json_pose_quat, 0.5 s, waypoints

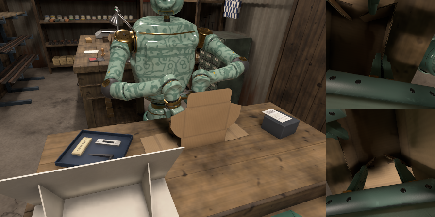R 526 -106 75, 2 22 -98, 100 -1 2, 65. L 455 -14 56, -1 -18 -98, -100 0 1, 3. Base. Camera 1201 -439 583, -82 31 -48, 35 94 2
{"right": {"position": [0.526, -0.106, 0.075], "rotation": [0.070, -0.707, -0.698, -0.086], "gripper": 0.065}, "left": {"position": [0.455, -0.014, 0.056], "rotation": [0.068, 0.703, -0.705, 0.062], "gripper": 0.003}, "base": [0.000, 0.000, 0.000]}

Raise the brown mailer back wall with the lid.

{"right": {"position": [0.528, -0.105, 0.061], "rotation": [0.062, -0.706, -0.699, -0.092], "gripper": 0.071}, "left": {"position": [0.457, -0.013, 0.056], "rotation": [0.062, 0.707, -0.702, 0.066], "gripper": 0.000}, "base": [0.000, -0.001, 0.000]}
